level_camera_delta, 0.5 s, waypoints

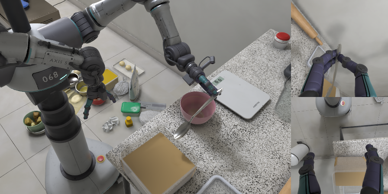R -134 583 486, 0 100 0, 73 0 69, 83, tips 0 -50 96, 8 49 97, -8 49 97. L 193 508 475, 55 13 -83, -40 -83 -39, 0, tips 0 2 93, 8 -5 97, -8 -5 97. Camera 1512, 0 74 67, 100 0 0

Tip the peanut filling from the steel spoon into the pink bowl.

R500500500 L471501438505512492500t500475478i500529477m500530475
